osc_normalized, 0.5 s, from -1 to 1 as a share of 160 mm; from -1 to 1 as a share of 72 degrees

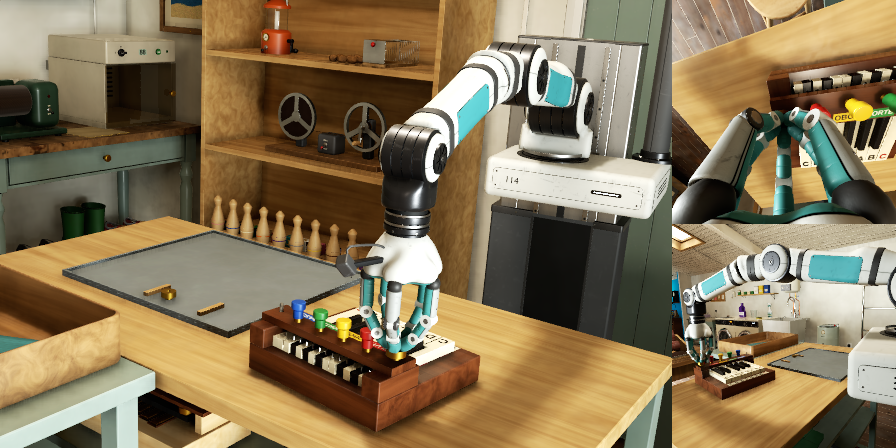R 806 -17 920, 1 -1 -100, -98 -19 -1, 9, tips 0 -13 147, 11 -4 146, 7 10 146, -7 10 146, -11 -4 146. Base. Camera 1770 367 1358, -86 -43 -26, -46 89 5

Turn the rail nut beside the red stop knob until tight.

[0.011, -0.001, 0.080, 0.003, 0.003, 0.050, 0.88, 0.000, 0.000, 0.000, 0.000, 0.000, 0.000, 0.000, 0.000, 0.000, -0.008, 0.003, 0.005, -0.007, -0.003, -0.001, 0.000, 0.000, 0.000]
